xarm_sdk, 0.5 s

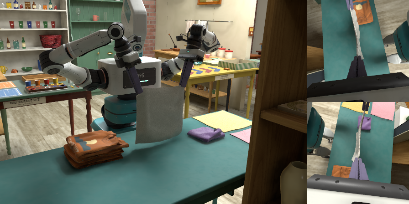R 417 -175 1052, 10 34 -94, 99 -1 10, 3. L 419 63 1050, 9 -37 -93, -100 1 -10, 3. Base. Camera 1396 -782 1350, -79 55 -29, 57 82 2
right.set_servo_cartesian([417.1, -175.4, 1052.1, 173.9, -19.6, 91.6])
right.set_gripper_position(17)
left.set_servo_cartesian([419.3, 63.3, 1050.4, -173.9, -21.4, -93.1])
left.set_gripper_position(18)
base.move(0.0, 0.0, 0.0)

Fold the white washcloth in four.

right.set_servo_cartesian([462.7, -177.0, 1010.3, 176.6, -20.1, 90.7])
right.set_gripper_position(0)
left.set_servo_cartesian([464.8, 62.2, 1008.7, -176.6, -21.6, -91.7])
left.set_gripper_position(13)
base.move(0.1, -0.1, 0.0)
